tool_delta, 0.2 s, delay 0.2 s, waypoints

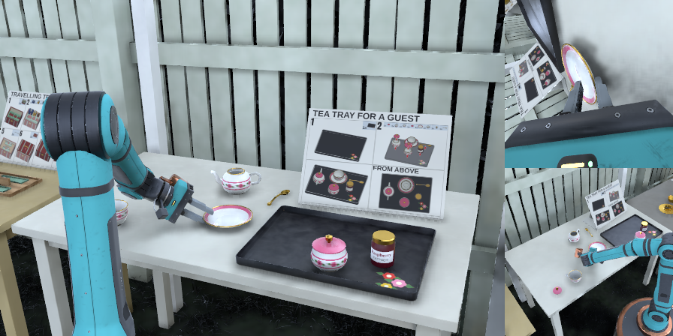R -157 693 1416, 82 56 12, -55 83 -8, 23. Camera 720, -1 36 93, 100 4 0

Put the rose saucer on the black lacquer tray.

R500500500500500500477
